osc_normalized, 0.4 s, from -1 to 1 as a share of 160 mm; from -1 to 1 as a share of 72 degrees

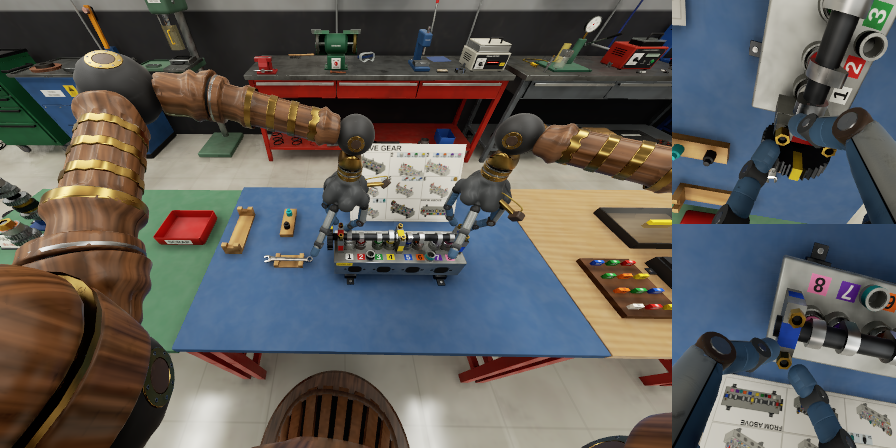R 628 -285 178, 0 0 -100, 38 92 0, 19, tips 0 -19 179, 145 0 158, 0 19 179, -145 0 157. L 567 77 178, -1 9 -100, -37 -93 -8, 19, tips 0 19 179, 145 0 158, 1 -19 179, -141 0 162. Base. Head 10 48. Camera 114 12 690, 65 12 -75, 18 -98 0

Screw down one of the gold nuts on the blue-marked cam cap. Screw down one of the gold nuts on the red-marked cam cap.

[0.000, 0.000, 0.000, 0.000, 0.001, 0.022, 0.90, 0.000, 0.032, -0.001, 0.000, 0.000, 0.000, -0.001, -0.029, -0.001, 0.000, 0.000, 0.000, -0.002, 0.004, 0.003, 0.002, -0.006, 0.062, 0.91, 0.000, -0.037, 0.000, 0.000, 0.000, 0.000, -0.004, 0.037, -0.002, -0.007, 0.000, -0.003, 0.000, 0.000, 0.000, 0.000, 0.000]
